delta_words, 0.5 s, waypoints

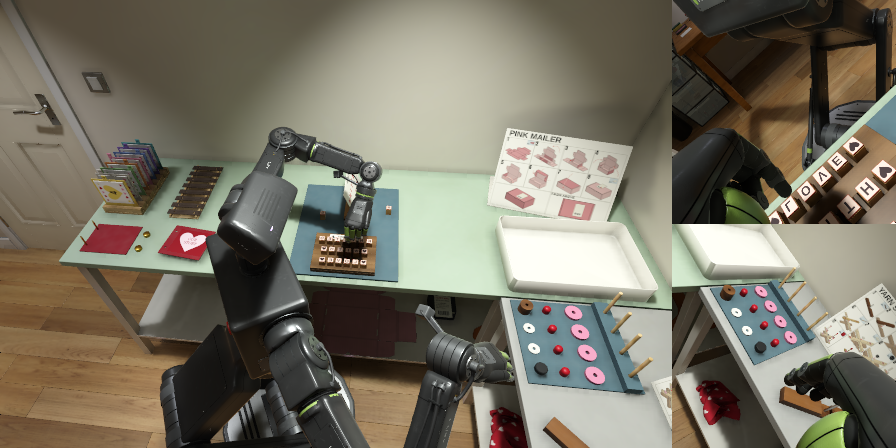R 262 816 353, 0 100 0, 92 0 40, 96, tips 15 -12 123, 21 106 124, 4 106 125, -13 107 122, -28 104 102. L 28 976 893, -8 100 3, 33 0 94, 14, tips 15 -26 124, 15 -68 125, 6 -44 74, -10 -41 64, -21 -39 58. Base. Camera 1107, -2 72 70, 100 2 0

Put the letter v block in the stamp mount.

R down 1 L right 54 up 40 away 51 tipnear 2 cw 18 tipright 4 close 1t500500500i499501500m500500500r500500501l500500501 B500500500
